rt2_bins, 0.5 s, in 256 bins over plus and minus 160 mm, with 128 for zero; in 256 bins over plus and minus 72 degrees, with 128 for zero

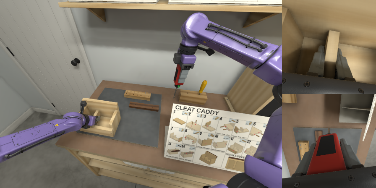R 518 -324 345, 0 0 -100, -97 24 0, 46. L 610 141 55, 57 -29 -77, -44 -90 1, 22. Base. Head -15 43. Camera 133 -22 656, 70 -20 -68, -27 -96 0

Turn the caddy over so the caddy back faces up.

0 128 128 128 128 128 128 156 128 128 130 128 128 128 254 128 128 128 128 128
